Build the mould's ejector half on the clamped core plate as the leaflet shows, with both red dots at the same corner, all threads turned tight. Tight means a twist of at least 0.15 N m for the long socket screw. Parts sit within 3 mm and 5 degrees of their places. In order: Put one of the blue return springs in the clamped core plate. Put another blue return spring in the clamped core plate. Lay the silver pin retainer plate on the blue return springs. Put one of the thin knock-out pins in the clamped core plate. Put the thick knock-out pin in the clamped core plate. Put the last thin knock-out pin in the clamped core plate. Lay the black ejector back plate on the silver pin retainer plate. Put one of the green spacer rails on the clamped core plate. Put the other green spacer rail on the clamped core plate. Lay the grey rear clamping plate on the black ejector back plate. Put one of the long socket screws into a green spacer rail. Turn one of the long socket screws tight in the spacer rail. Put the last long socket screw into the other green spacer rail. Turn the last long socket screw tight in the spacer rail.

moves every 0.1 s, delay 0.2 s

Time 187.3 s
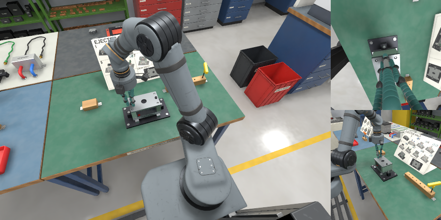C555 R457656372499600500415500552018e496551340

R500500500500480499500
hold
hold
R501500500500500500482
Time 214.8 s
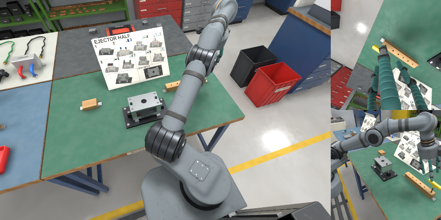C555 R559636430506595530505530405076e530583360

R500482486512511503508
R500489491507507502500
R500495497503503501500
R500499500
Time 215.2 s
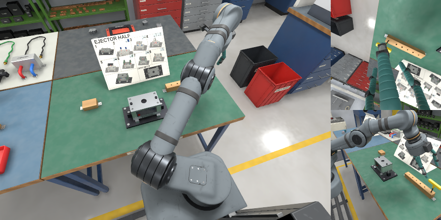C555 R559627424509587548486549414090e525584342

hold
hold
hold
hold
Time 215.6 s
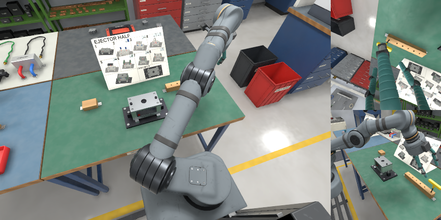C555 R558626423509587549484550415090e525584339

hold
hold
hold
hold
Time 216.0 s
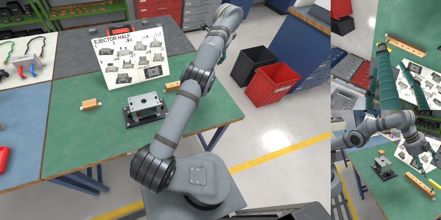C555 R558626423509587549484550415090e525584339

hold
hold
hold
hold
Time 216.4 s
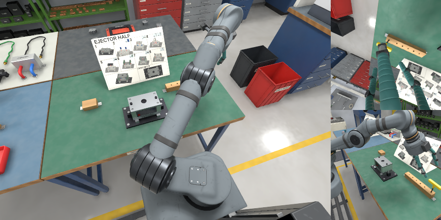C555 R558626423509587549484550415090e525584339

hold
hold
hold
hold
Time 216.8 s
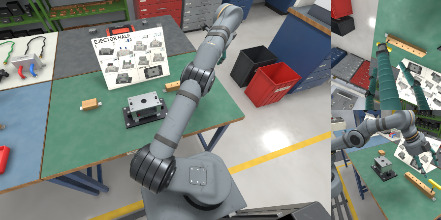C555 R558626423509587549484550415090e525584339

done
